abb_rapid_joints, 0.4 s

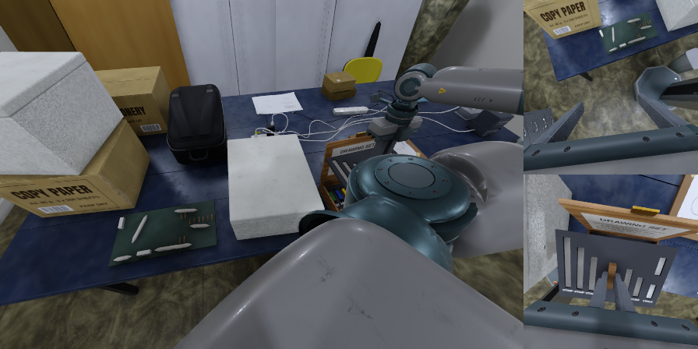R joints 76 128 -88 129 -85 84 -151, 138 -607 975, -13 7 -99, -48 -88 0, 16. L joints 102 95 -78 136 108 -89 -1, 372 414 1114, 21 -22 -95, -71 -70 0, 128. Torso joints 731. Base. Head -45 52. Camera 104 -53 1450, 44 -44 -78, -70 -71 0
T_ROB_R: MoveAbsJ [75.7,127.7,-88.3,128.7,-84.9,84.2,-150.9], vmax, fine, tool0;
T_ROB_R: g_MoveTo 15.5;
T_ROB_L: MoveAbsJ [101.8,94.6,-77.9,136.1,107.6,-89.5,-1.3], vmax, fine, tool0;
T_ROB_L: g_MoveTo 128.0;
Set_torso [731.4];
Set_base [0.0,0.0,0.0];
Set_head [-44.6,51.6];

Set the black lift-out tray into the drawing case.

T_ROB_R: MoveAbsJ [77.3,122.3,-106.9,127.7,-96.8,70.7,-146.3], vmax, fine, tool0;
T_ROB_R: g_MoveTo 9.4;
T_ROB_L: MoveAbsJ [101.8,94.6,-77.9,136.1,107.5,-89.4,-1.4], vmax, fine, tool0;
Set_head [-44.5,51.5];
